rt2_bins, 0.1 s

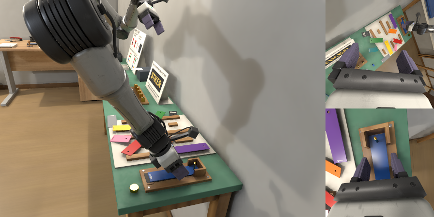R 312 -486 19, 58 0 -81, 0 -100 0, 52. L 362 35 372, 29 -61 -74, -67 -68 30, 94. Base. Camera 84 -975 465, 29 86 -42, 95 -29 6

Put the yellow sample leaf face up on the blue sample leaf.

0 127 131 137 128 128 128 114 128 128 128 128 128 128 0 128 128 128
